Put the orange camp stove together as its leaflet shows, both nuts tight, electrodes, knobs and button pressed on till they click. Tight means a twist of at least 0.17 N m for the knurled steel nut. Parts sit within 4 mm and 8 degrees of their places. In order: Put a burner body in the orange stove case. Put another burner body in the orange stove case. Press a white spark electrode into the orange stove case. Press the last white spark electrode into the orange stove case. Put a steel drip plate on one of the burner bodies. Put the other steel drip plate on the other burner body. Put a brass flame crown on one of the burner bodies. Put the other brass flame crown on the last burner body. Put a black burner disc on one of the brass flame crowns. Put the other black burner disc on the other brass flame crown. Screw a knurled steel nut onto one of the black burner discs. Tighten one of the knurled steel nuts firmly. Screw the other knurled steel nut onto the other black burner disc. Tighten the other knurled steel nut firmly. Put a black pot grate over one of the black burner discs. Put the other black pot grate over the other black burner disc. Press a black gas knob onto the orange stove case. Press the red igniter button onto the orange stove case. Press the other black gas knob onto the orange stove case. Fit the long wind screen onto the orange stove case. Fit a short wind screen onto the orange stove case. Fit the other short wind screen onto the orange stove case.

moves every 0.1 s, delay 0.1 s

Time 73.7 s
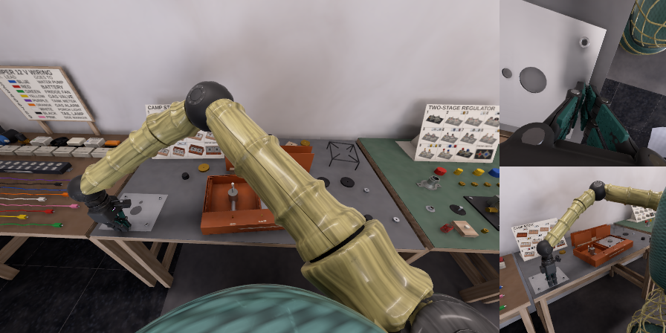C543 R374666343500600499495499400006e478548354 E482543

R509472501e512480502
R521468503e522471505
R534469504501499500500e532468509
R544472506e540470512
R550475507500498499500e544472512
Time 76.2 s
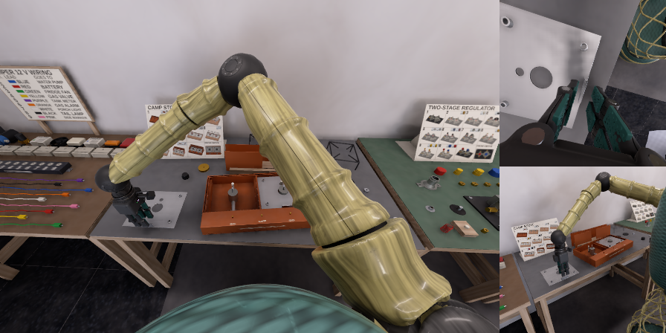C543 R396660346500600500495500400026e496537361 E482543

hold
hold
R500506500
R499513500
R499516499499500499500
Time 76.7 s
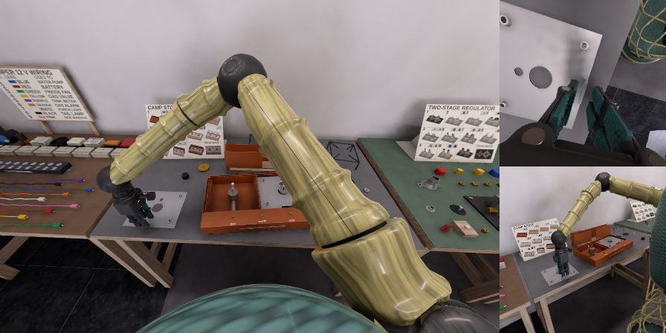C543 R396661347500600500495500400026e496537361 E482543

R500514499
R500509500
hold
hold
R500499500500500501474
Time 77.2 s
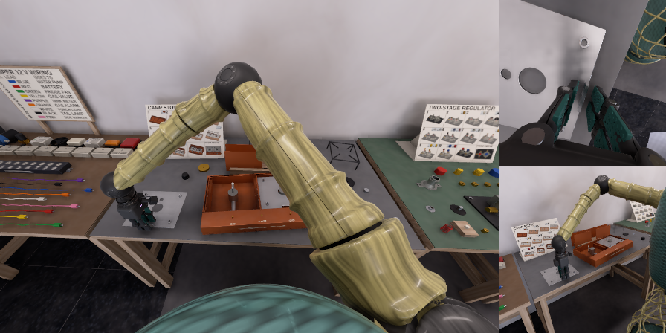C543 R396667346501600499495499400026e494541361 E482543

hold
hold
hold
hold
hold
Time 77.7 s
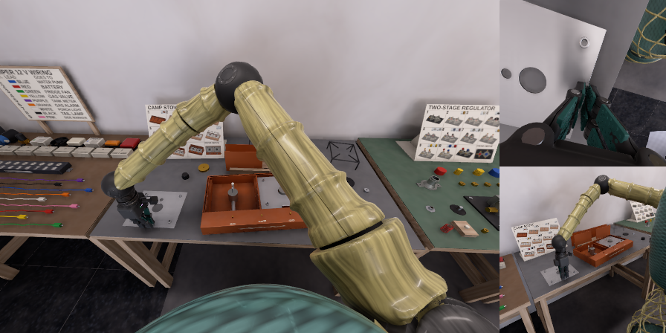C543 R396667346500600499495499400006e494541362 E482543

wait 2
R500495499
R501488499e504496501
R503477500e509489501
R508468502e513479499
R520461503501499500500e525472501
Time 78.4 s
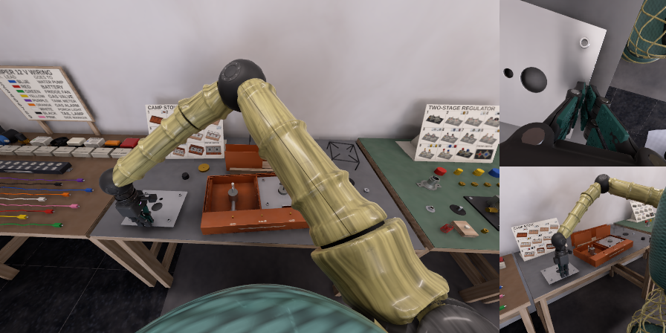C543 R397662346500600499495499400006e497538362 E482543

R533459504501498499500e536469503
R543463506e544469504
R548468507500498500500e548471503
R551474507e551476503
R553478507500498499500e553481503
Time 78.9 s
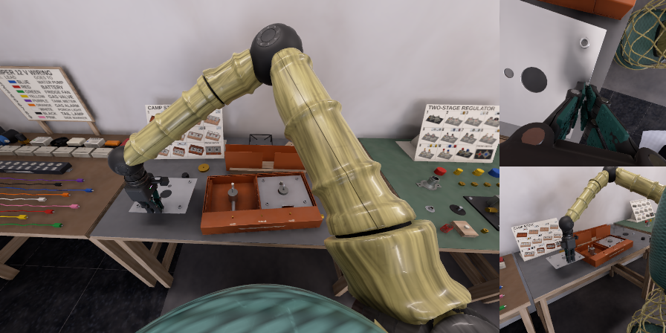C543 R415642349499600499497499400006e518522363 E482543

R555482507500498499500e554483501
R557485507500498499500e554485499
R557489507501498499500e555488498
R557492508501498499500e556492497
R558495508500498499500e556495495
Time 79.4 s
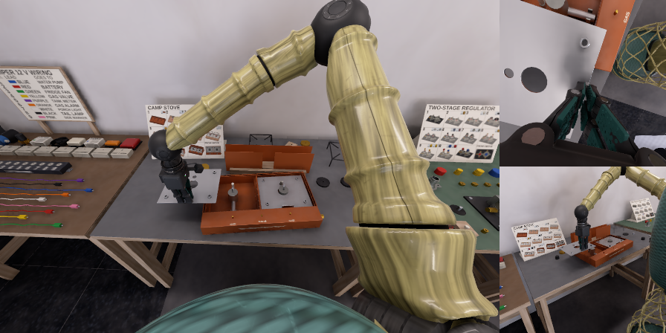C543 R445633352499600499501499400006e548514364 E482543

R558498508500497499500e557497493
R557503507e554502493
R553509506500498499500e550506493
R542516505e536509496
R528522504501499499500e519511500
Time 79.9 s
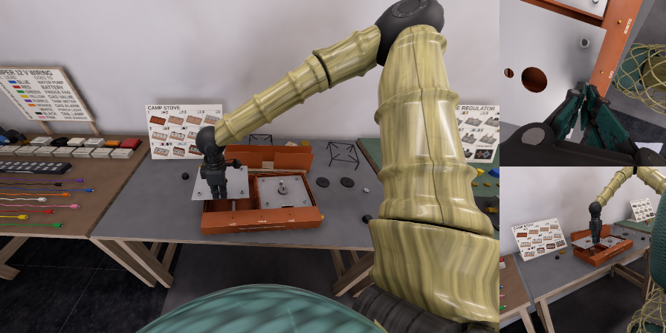C543 R476634356499600499505499400006e579514360 E482543

R514523502e504510504
R504520501e495509506
R500513500
R500508499
hold
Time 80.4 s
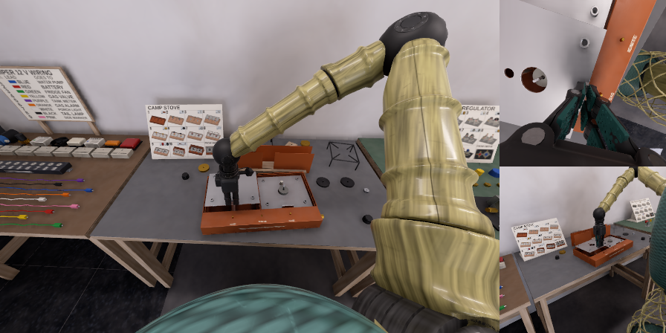C543 R484645357500600499506499400006e583520362 E482543

R499500500
R499499500
hold
hold
R500499499501500500500
R499500499502500500500
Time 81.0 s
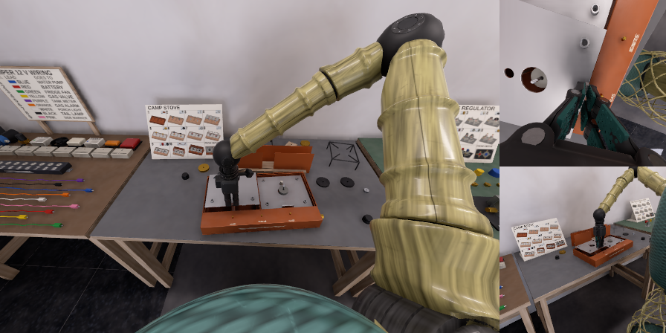C543 R483646357500600499506499400006e583520363 E482543

R499500499
R499500499
R500502499
R500504499
R500504500
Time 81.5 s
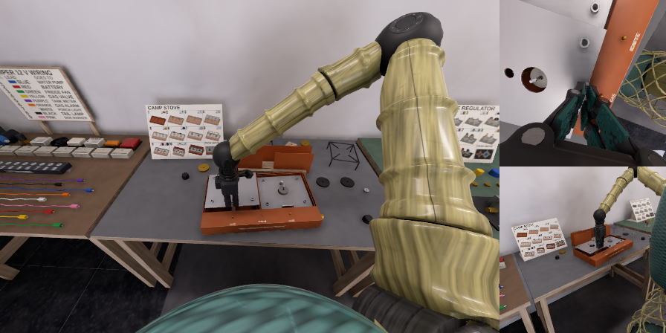C543 R483647357500600500506500400006e581520363 E482543

R500504500
R500505500
R500505500
R500505500
R500505499
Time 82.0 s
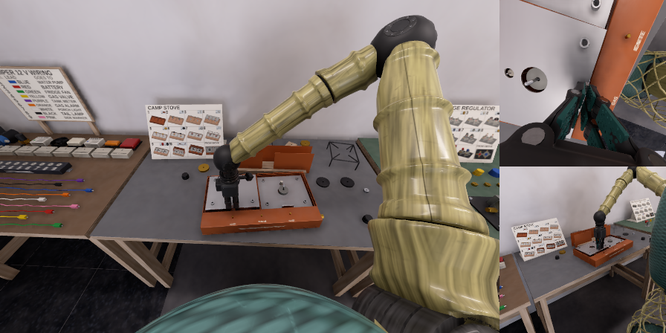C543 R483649357500600500506500400006e581521364 E482543

R500505499
R499504500
R499504500e499505502
R500505500
R500505500
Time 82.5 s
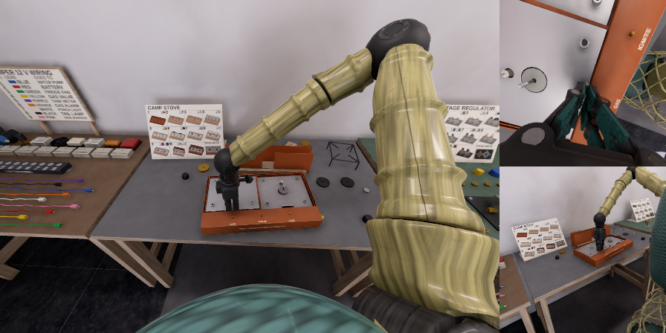C543 R483653357500600500506500400006e579523365 E482543

R500504500
R499504500
R499505500
R500505499
R500499500
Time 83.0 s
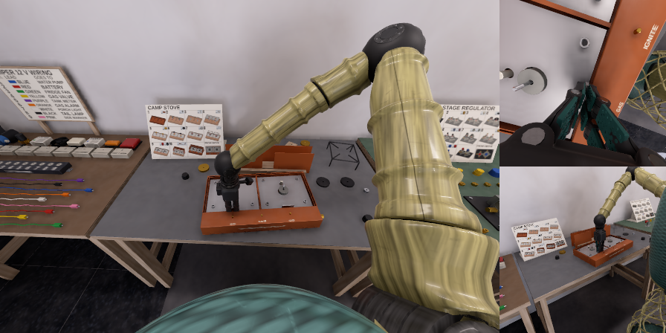C543 R483655357500600500506500400006e578524366 E482543

hold
hold
R500499499
hold
hold
R499500499500499500514
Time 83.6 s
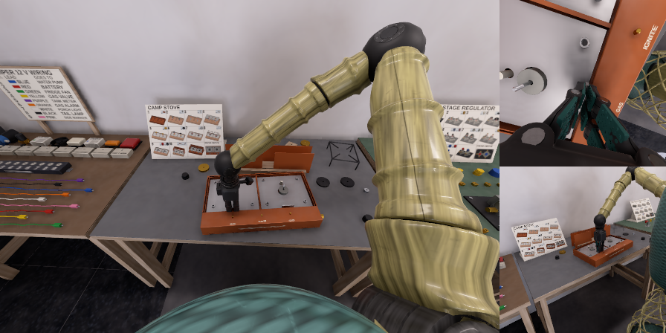C543 R483655357500600500506500400006e578524366 E482543

R499500499500499500508
hold
hold
hold
hold
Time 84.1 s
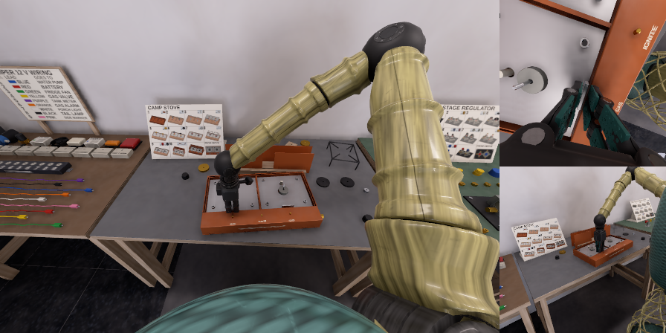C543 R483655357500600500507500400014e578524366 E482543

R498494502500501500500
R494488506500501500509
R483483517500502500500e493496499
R472481528500504500526e484498502
R464485539500505500500e476502506
